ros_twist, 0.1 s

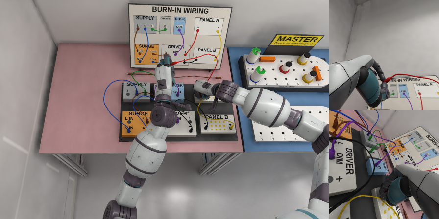R 727 -237 53, 9 -19 -98, 86 50 -2, 0, tips 22 52 152, 33 64 153, 8 69 154. L 798 -61 304, 79 -45 -41, -54 -22 -81, 0, tips 27 -45 134, 29 -69 135, 9 -56 78. Base. Camera 216 198 1201, 38 -18 -91, -28 -96 7

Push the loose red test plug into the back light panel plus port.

right_twist: {linear: {x: -0.006, y: 0.009, z: 0.015}, angular: {x: 0.00, y: 0.00, z: 0.00}}
right_gripper: {position: 0.002}
right_thumb: {thumb_x: -0.005, thumb_y: -0.130, thumb_z: 0.030}
right_index: {index_x: 0.006, index_y: 0.072, index_z: 0.015}
right_middle: {middle_x: 0.005, middle_y: 0.080, middle_z: 0.015}
left_twist: {linear: {x: 0.000, y: 0.000, z: 0.000}, angular: {x: 0.00, y: 0.00, z: 0.00}}
left_gripper: {position: 0.000}
left_thumb: {thumb_x: 0.000, thumb_y: 0.000, thumb_z: 0.000}
left_index: {index_x: 0.000, index_y: 0.000, index_z: 0.000}
left_middle: {middle_x: 0.000, middle_y: 0.000, middle_z: 0.000}
cmd_vel: {linear: {x: 0.000, y: 0.000}, angular: {z: 0.00}}
